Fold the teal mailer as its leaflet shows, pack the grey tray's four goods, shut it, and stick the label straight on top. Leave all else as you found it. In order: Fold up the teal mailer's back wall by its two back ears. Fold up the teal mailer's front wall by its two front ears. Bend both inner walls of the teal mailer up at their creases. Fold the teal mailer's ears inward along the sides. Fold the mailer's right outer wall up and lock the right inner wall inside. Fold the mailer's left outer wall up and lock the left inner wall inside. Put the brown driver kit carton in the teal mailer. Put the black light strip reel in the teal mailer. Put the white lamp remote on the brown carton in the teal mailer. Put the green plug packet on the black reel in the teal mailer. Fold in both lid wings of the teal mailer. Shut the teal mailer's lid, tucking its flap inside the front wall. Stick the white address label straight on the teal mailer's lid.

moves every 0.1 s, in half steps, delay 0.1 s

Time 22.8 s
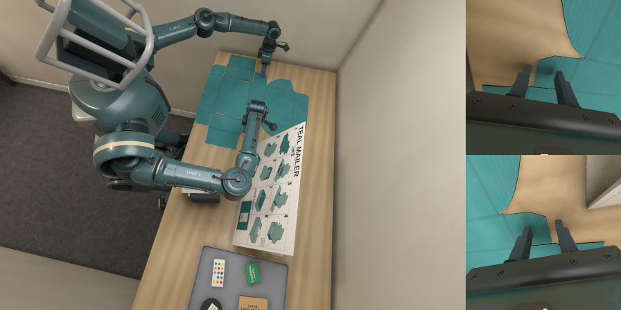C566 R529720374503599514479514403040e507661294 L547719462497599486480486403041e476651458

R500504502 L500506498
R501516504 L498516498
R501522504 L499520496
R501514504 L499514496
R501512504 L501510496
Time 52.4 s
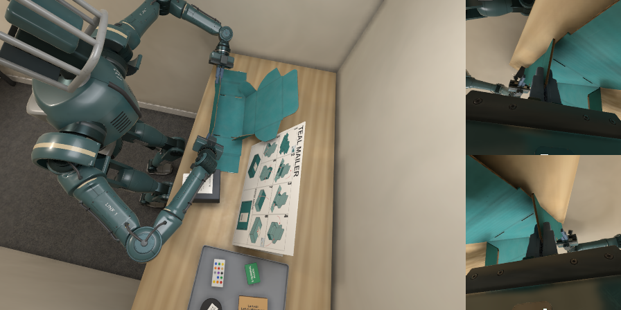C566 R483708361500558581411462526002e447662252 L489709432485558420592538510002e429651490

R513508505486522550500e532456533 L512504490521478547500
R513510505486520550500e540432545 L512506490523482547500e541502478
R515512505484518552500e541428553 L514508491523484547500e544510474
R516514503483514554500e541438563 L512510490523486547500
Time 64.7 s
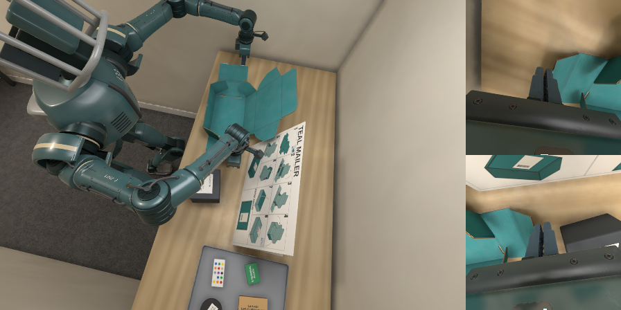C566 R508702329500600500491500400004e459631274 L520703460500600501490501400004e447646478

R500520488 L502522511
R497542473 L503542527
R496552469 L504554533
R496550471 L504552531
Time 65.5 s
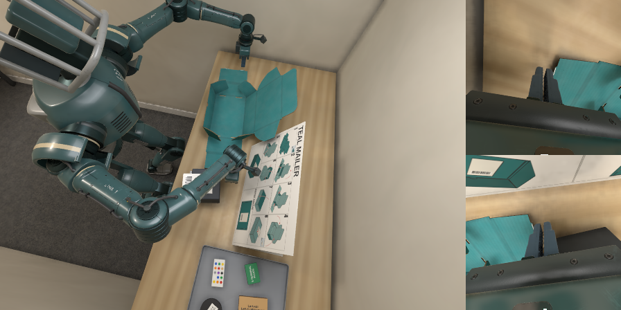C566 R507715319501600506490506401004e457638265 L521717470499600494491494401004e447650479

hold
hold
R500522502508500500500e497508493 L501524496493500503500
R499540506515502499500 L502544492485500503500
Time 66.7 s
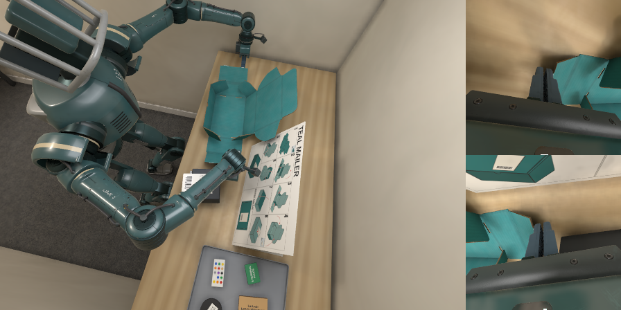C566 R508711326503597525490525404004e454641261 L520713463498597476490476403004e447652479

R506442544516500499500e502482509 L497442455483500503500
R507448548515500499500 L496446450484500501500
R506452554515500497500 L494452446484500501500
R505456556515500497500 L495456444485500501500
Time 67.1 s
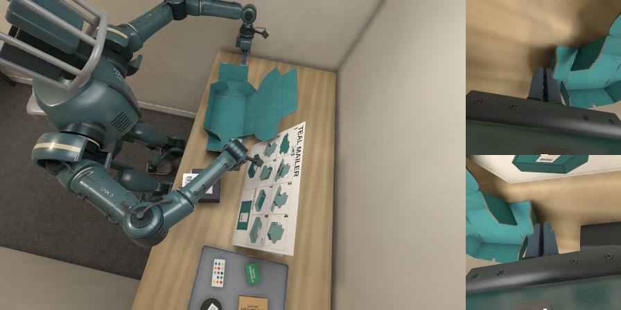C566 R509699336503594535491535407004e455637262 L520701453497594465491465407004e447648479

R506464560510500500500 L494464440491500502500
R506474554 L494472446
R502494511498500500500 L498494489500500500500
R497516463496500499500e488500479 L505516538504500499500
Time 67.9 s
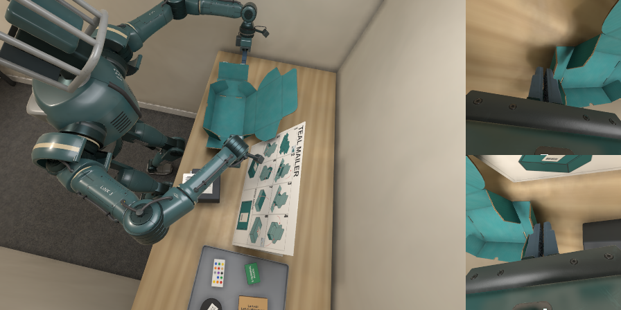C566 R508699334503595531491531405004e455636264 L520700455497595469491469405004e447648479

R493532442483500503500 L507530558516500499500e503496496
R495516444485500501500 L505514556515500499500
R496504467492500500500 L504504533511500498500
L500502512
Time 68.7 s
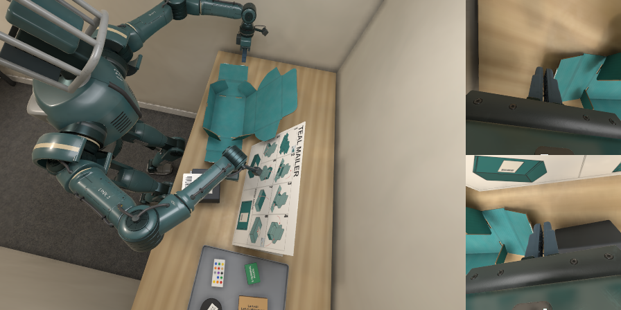C566 R507704322502598519491519402004e453636260 L521706467498598481490481402009e447648479

R500464520502474490540 L494462478496526491540
R495470534503458482540 L489466465493540486540
R494486542506448479540e502498502 L487482455491552482540
R495496544506444479540e502500502 L487492451490558480540
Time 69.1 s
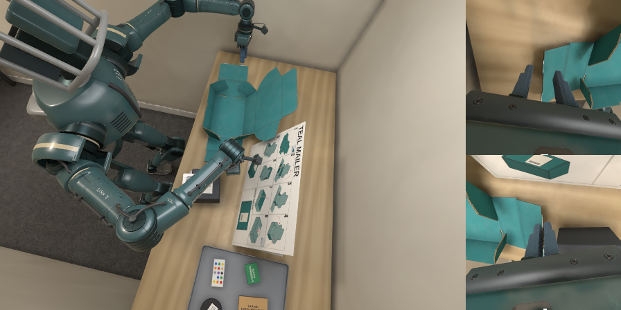C566 R506699328507597523520521404014e453635260 L519700460502597476462479410045e443647482

R495494544507442477540 L486490448490558480540
R495496546507442477540 L485490450490556480540
R495496544506442479540 L485490450490556480540
R493494546504442478540 L485490452490558480538
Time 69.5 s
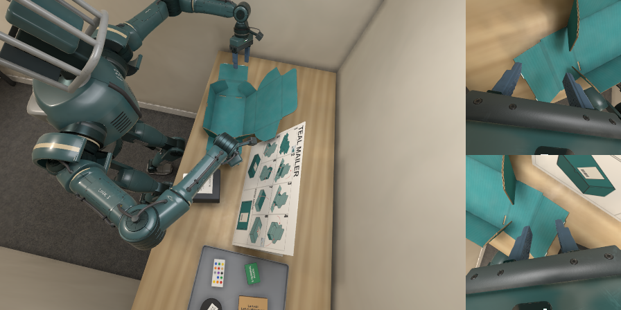C566 R505698337511595530557519420045e453636261 L516698451505595469429482432076e440648484

R493494546507442477540e507508507 L483490452490558480500
R493494546507442477540 L483490450490558480500e498498502
R493494546507442477540 L483490450490558480500
R491496545506442479500 L483488450490558480500
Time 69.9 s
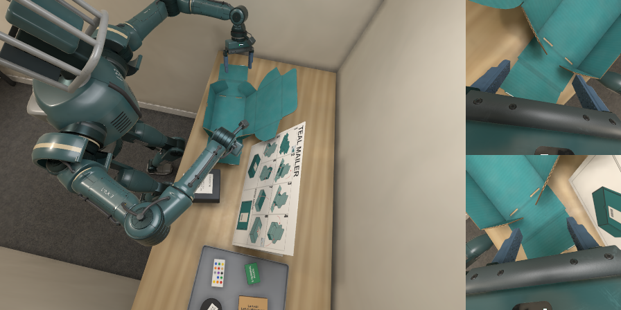C566 R504696346512591539588509453081e455638263 L513696440504592460405491470110e439649485

R491498543506446479500 L483494454489554482500
R493514533503458482500 L487510463493542484500
R496528522502472488500 L491526476496528491500
R498522510501486494500 L496520489497514495500
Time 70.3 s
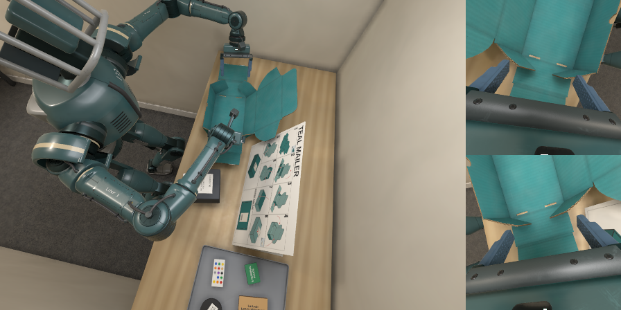C566 R502698354509589545599497486108e458643265 L509696431500589454400503505110e439650484

R500508502
L500500500
hold
hold
R500500500
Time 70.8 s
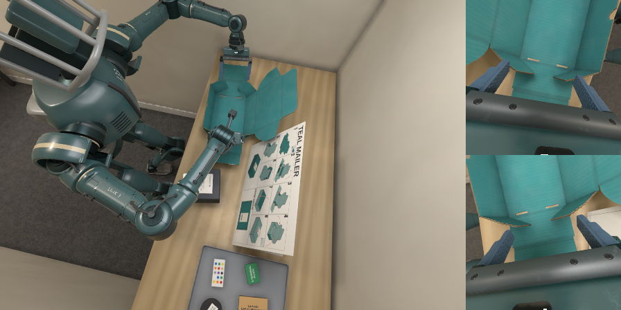C566 R502700355509588546599495490108e458645266 L509698430500588453400504509110e440651484

R500508500 L500508502
R500522500500498500500 L500522502
R500528498 L502528502500502500500
R500524498 L502524500
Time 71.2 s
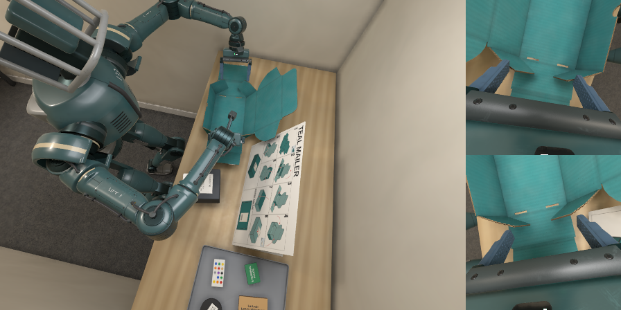C566 R502704355509588546599495491108e458647266 L509701431500588453401505509110e440652484

R497514504500500500486 L496518499500500500485
R494510511 L490516498
R493506515500500502476e506494511 L487516495501500504476
R493504515501500504500 L485516493
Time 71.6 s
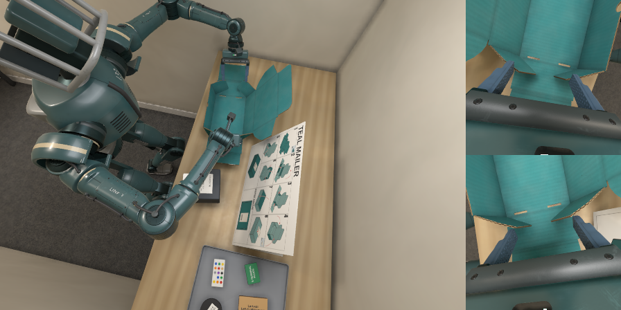C566 R501706356508588546599495491091e459648266 L509702431502588452401506508091e438653485

R493502513501500504482 L487516493501502506482
R495502513501500506500 L487514491502502511500
R497502516501500506486 L490514488502500509486e509494496
R500504520 L491514482501500506500
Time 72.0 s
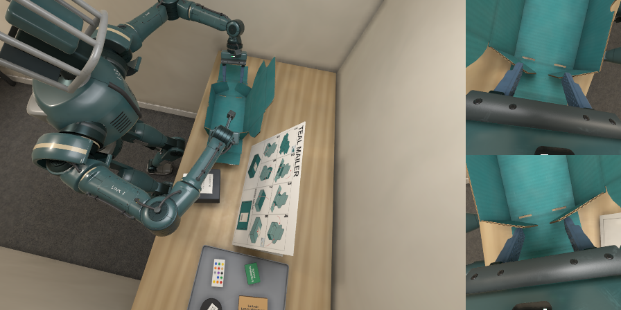C566 R500706359505588547600499491064e460648268 L506703430498588453400502509063e438653485

R500504518 L493512476501502504489
R502502511 L493514472
R502502509500500500492 L495514473502502502493
R503504515 L496518477
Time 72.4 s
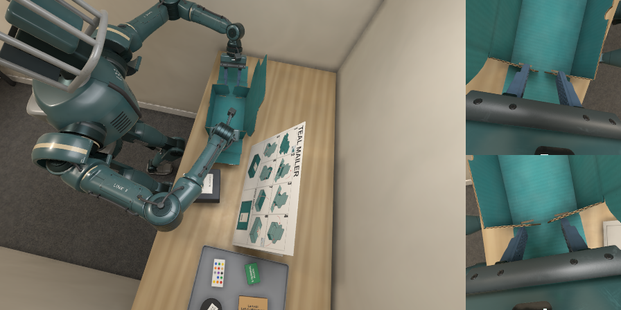C566 R500707362504588547600500491053e461648271 L505704425496588453400501509041e440652484

R502506519500500500488 L497518483500500502488
R501508515 L498520491
R501508506500502500484 L498516498502500500486
R502510502 L500518500
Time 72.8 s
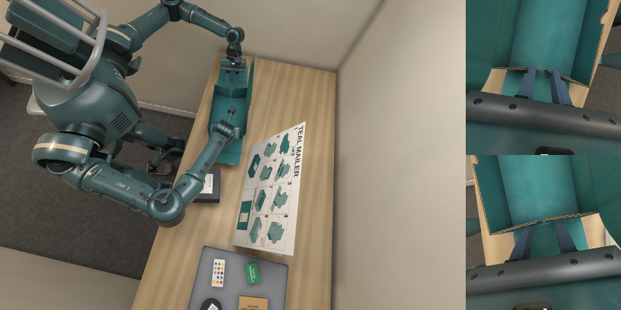C566 R500708365504588547600500491034e462649274 L505706422496588452400500509022e441653483

R502508502 L498516498506500501500
L497516493514500501500
L496516489520500500500
L494518487524500501500
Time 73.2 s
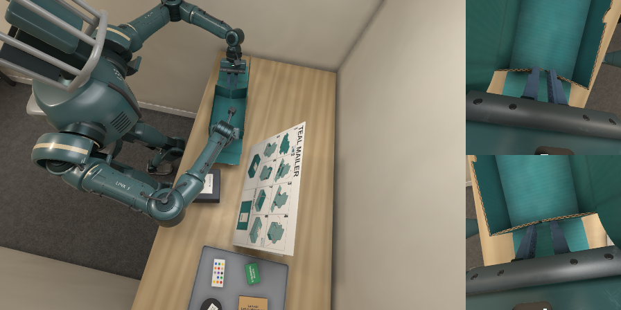C566 R500709365505588547599500490025e463650274 L506706421498591458400502509015e442653483

L494518489524502501506
L494518489524502503500
L494518489524500503500
L495518493524498501500
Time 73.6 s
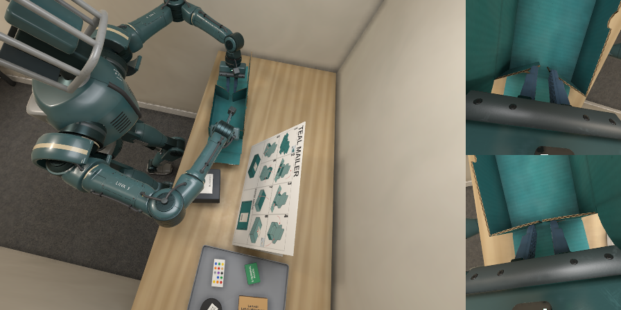C566 R500709365505588547599500490025e463650274 L505706418499596472400501510021e446651480

L495518493518500502500
hold
hold
L496516501
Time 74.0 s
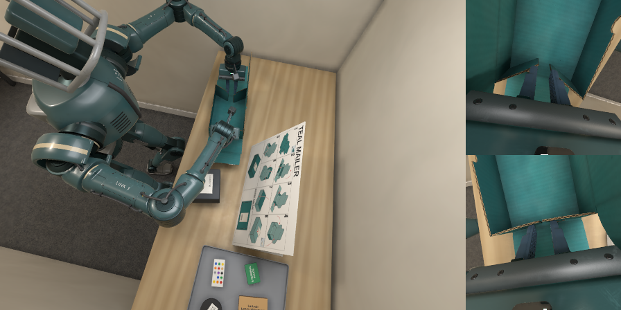C566 R500709365505588547599500490025e463650274 L505707417500598482400502509022e449649477

hold
R501488496500500500495
R500464490
R496456487503510507500
R490470490504526519500e491480484
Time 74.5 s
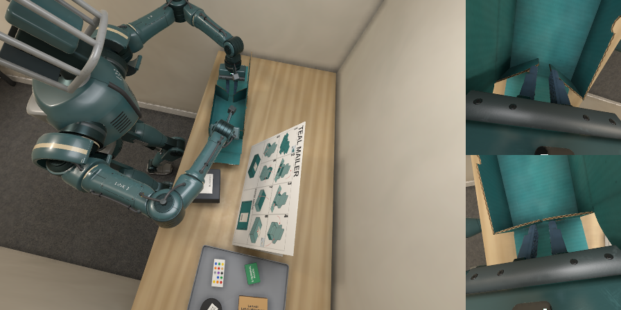C566 R500706364505588547599500490020e462648273 L505707417500598482400501509022e449649477

R489482482506538530500e489486482
R498484461507544536500 Le503494496
R504484438509546538500
R510480418509546538500
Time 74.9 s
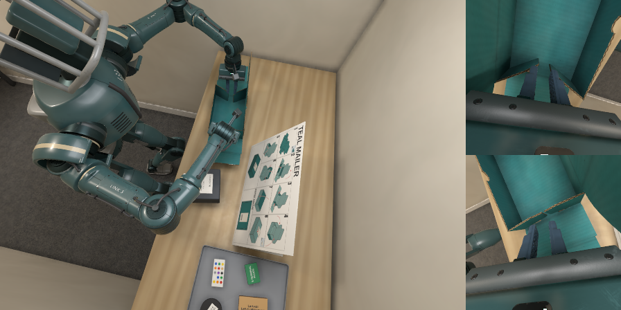C566 R498700359500587550592519466020e459645268 L505707417500598481400501509022e449649477

R513484405508544540500 L496516499502500502500
R517492395508540542500e460510445
R515508393508538544500e466510457
R512524398505538546500
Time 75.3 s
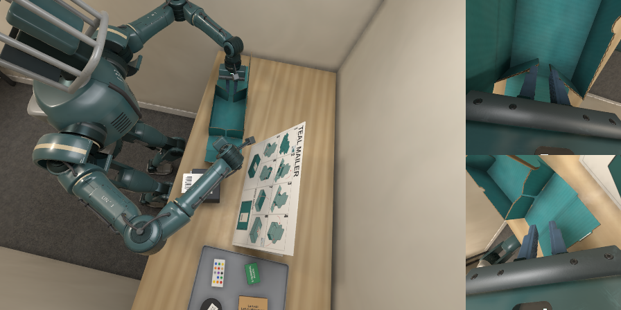C566 R501697340493582557567546442020e451647256 L505707417500598482400502509022e449648477

R509546412503536547500
R503568433502532543500
R499578463500524533500
R501572496499512516500
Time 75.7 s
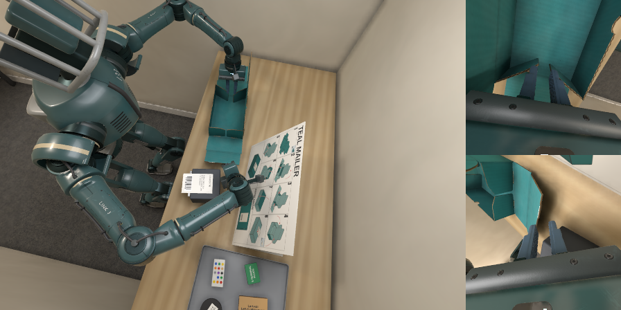C566 R502706321482576563531565431020e447653251 L505707417500598482400501509022e449648477

R501550515
R502524511
Re504494503
hold
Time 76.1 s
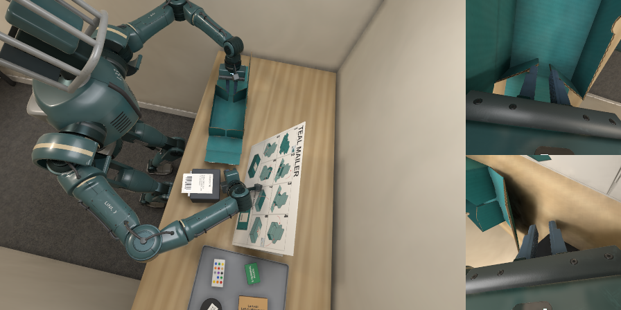C566 R502716321480574564522567429020e448659253 L505707417500598482400501509022e449648477

hold
hold
R503502527
R506502554500500500491
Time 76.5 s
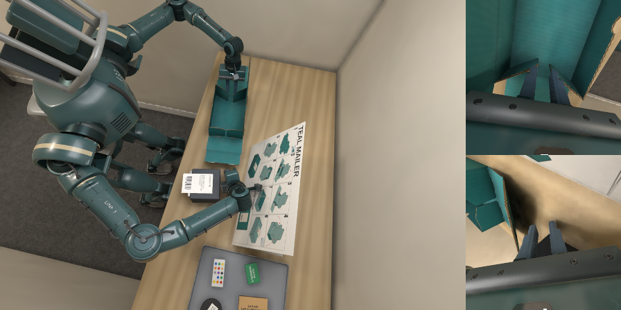C566 R502716321480574564522567429020e449658253 L505707417500598482400501509022e449648477

R506492560502500500500
R508476551506504501526
R508460542508506502500
R510450541510508502540
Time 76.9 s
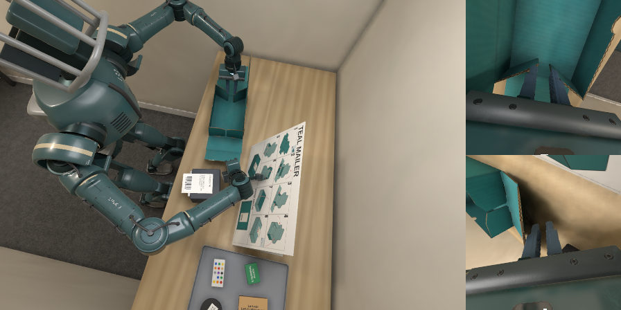C566 R503714332480573565521568430013e452658257 L505707417500598482400501509022e449648477

R509452547511512504540e503484505
R508462555513516505500e503488505
R506474562512518502500
R503484566512520502531
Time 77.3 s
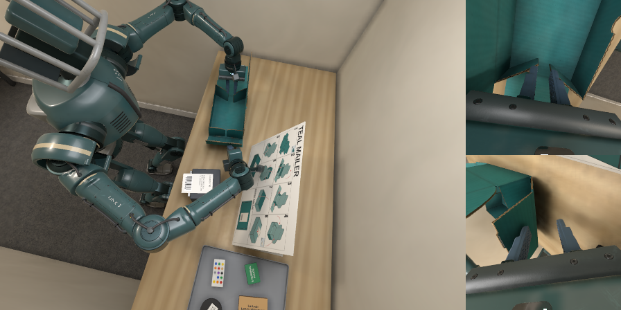C566 R505705342485567572514574434049e454655259 L505707417500598482400501509022e449648477

R501492567508522502500
R497496567504526501507
R493498566500526498500e510472512
R490502563495524497500
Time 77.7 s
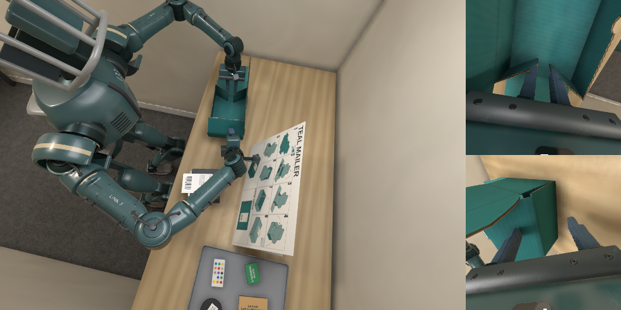C566 R505702356497563578502578437075e455655260 L505707417500598482400501509022e449648477

R486504558481518494500
R486506552467510489486
R491508537460506486500
R496512520456506485486
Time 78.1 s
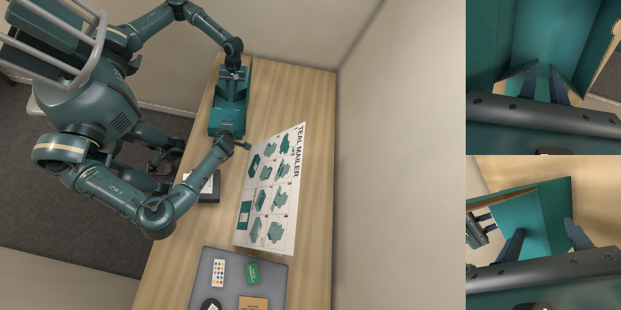C566 R503702368511571569496570429065e459641269 L505707417500598482400501509022e449647477

R500514508456508485500e501394600
R502514502456508485500e494406605
R502512500454508485500e493436598
R504512501454508485500e492458590
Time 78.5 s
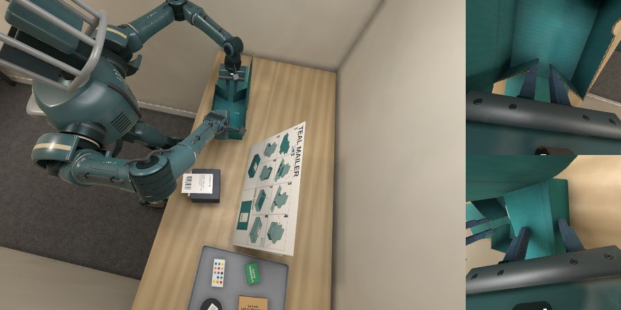C566 R502704371523587544498546411051e460619288 L505707417500598482400502509022e449648477

R504512499454510485500e495478585
R506512499456510483500e496488583
R509520498461510480500e499502577
R511532494466510475494e506520564
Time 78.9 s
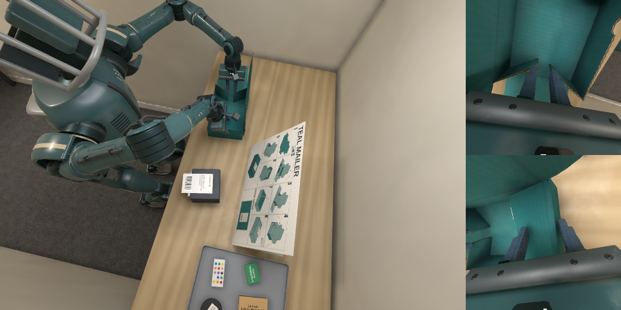C566 R502705371536592514495517402051e458613306 L505707417500598482400501509022e449648477

R512548490478508479500e519544536
R513554488486506487489e527556509
R509538485e522544490
R504516489498500498471e513526484
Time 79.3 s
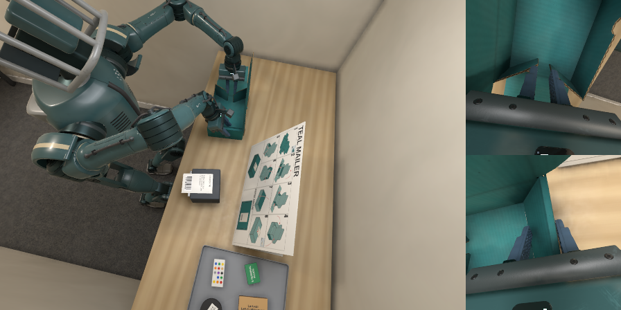C566 R504713370549587496491501400037e461620314 L505707417500598482400501509022e449648477

R503504486
R502502488
R504502493
R503502496
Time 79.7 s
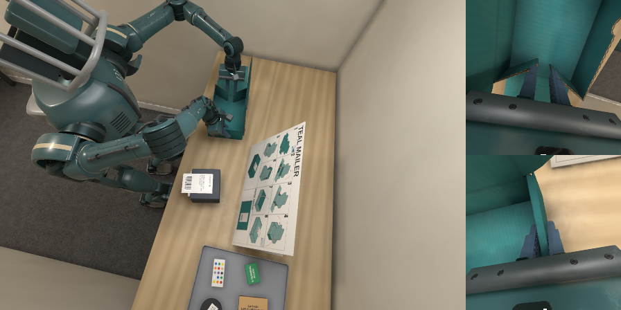C566 R504715367550586495490500400011e463623311 L505707417500598482400501509022e449648477

R502502498500500500497
hold
hold
R502520498
R502536498e512532500
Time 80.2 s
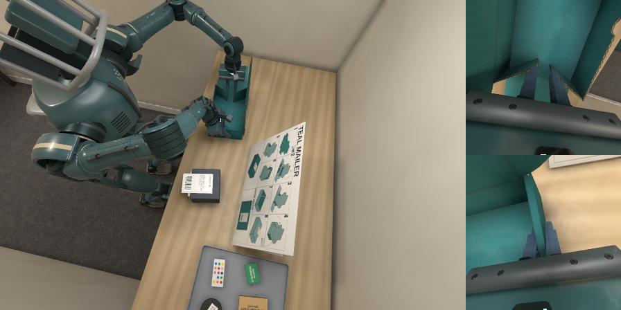C566 R504715366550586495490500401009e463623311 L505707417499598482400501509021e449648477

R502540498
R500538498500498502506
R500534498
hold
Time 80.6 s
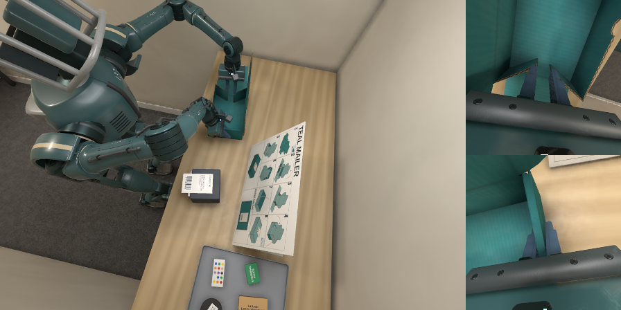C566 R504717366551586495490500401009e464625310 L505707417500598482400502509021e449647477

hold
hold
R502534498
R502540498
R502542498
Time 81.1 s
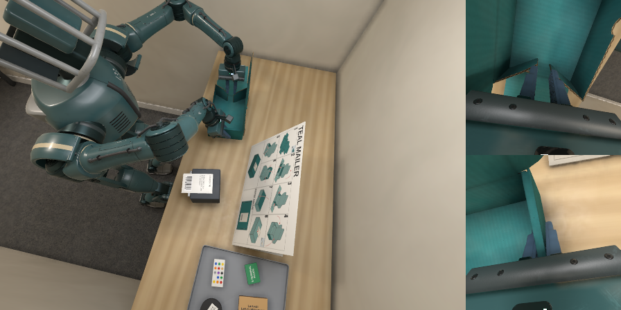C566 R504717366550586495490500401009e464625310 L505707417500598482400502509021e449648477

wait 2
R502538498500498500500
R502536500500498500510
R503524505500498500505
R504510511
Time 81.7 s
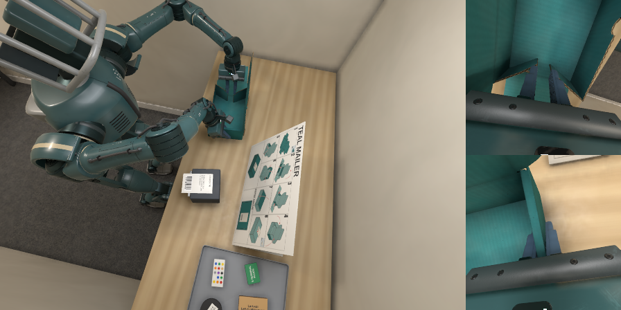C566 R504718366550587495490500401010e464626310 L505707417500598482400502509021e449648477

R507494516
R507486518499500496494
R505486505
R500490492
